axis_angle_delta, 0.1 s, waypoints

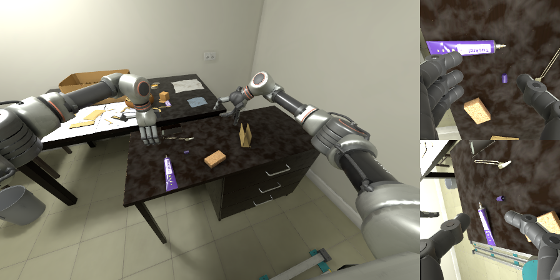R 771 -192 979, 31 66 -68, -1 -72 -70, 40, tips 0 -33 145, 23 103 129, 0 25 147, -23 102 129. L 693 141 933, 7 -1 -100, 100 -1 7, 63, tips 0 41 145, 23 -40 147, 0 -40 147, -23 -40 147. Base. Camera 133 -16 1361, 74 -14 -66, -18 -98 0

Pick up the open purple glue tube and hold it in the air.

right position: -0.1 0.0 0.0; gripper: 2.3; thumb: 0.0 0.9 -0.3; index: 0.0 -0.2 0.2; middle: 0.0 -1.7 -0.6; ring: 0.0 -0.2 0.2
left position: -0.1 -0.4 -0.7; rotation: -0.21 0.00 0.98 7.8; gripper: 6.4; thumb: 0.0 0.0 0.0; index: 0.0 0.0 0.0; middle: 0.0 -0.1 0.0; ring: 0.0 -0.1 0.0
base: 0.0 0.0 0.0
